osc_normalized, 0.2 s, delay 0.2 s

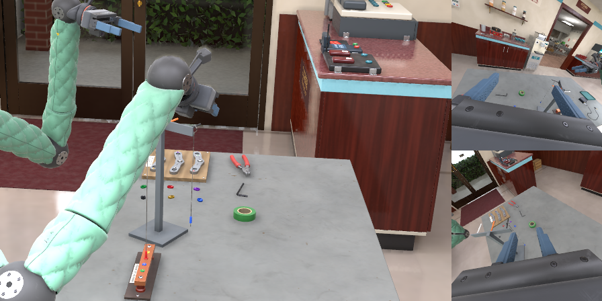R 802 47 1199, 24 82 -52, 94 -32 -7, 40. L 505 539 1265, 94 -28 -18, -27 -96 9, 110. Camera 1017 -1559 1684, -9 94 -34, 99 12 5

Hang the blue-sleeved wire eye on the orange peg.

[-0.081, 0.246, -0.075, -0.163, 0.035, -0.032, 0.28, 0.000, 0.000, 0.000, 0.000, 0.000, 0.000, -1.00]
